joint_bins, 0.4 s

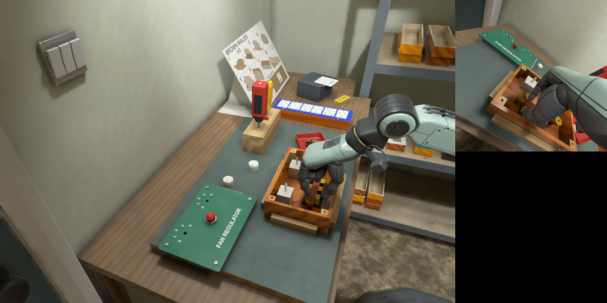R joints -73 -12 119 -8 -71 14, 207 395 86, 0 0 -100, 50 87 0, 11, tips 20 35 149, 21 77 150, 8 53 90, -13 48 80. Torso joints 742. Base. Camera -342 648 649, 80 -5 -60, -10 -99 -6

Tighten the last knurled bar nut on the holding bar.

112 142 115 118 124 144 23 128 128 128 128 128 128 128 128 128 128 128 128 128 128 128 128
